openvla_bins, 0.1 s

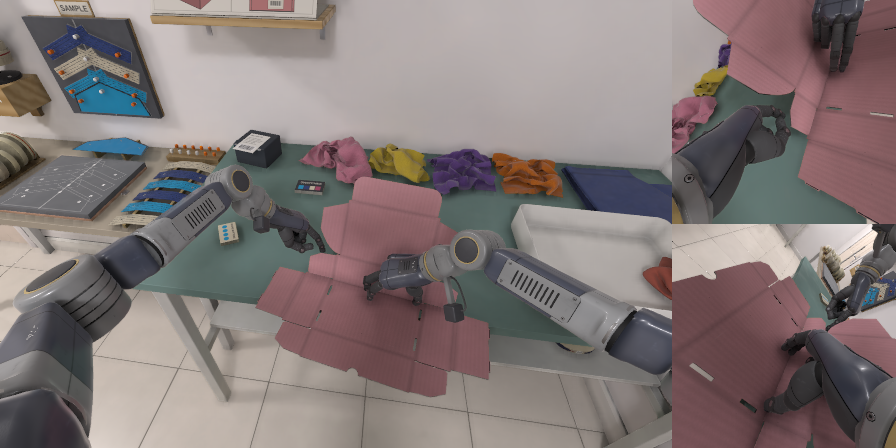R 125 159 721, 3 59 81, -98 -15 14, 83, tips 15 -2 124, 24 96 126, 6 96 125, -10 40 66, -21 39 60. L -95 71 785, 1 81 58, -89 27 -37, 0, tips 33 -78 94, 29 -110 121, 6 -40 64, -10 -38 58, -22 -37 54. Base. Head 8 42. Camera 1419, 0 -74 -67

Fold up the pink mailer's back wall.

128 131 130 128 129 128 221 128 128 128 128 128 128 128 128 128 128 128 128 128 128 128 125 128 128 129 124 126 0 128 128 128 128 128 128 128 128 128 128 128 128 128 128 128 128 128 128 128 128
